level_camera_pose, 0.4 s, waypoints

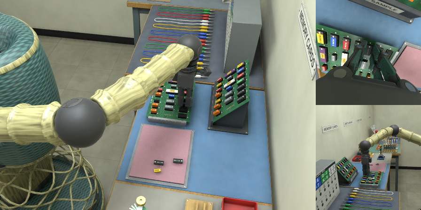R 100 859 921, 0 100 0, -18 0 -98, 20. Camera 911, 0 69 72, 100 0 0
R525715480500600500482500402020

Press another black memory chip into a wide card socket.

R520710443499600500485500401020
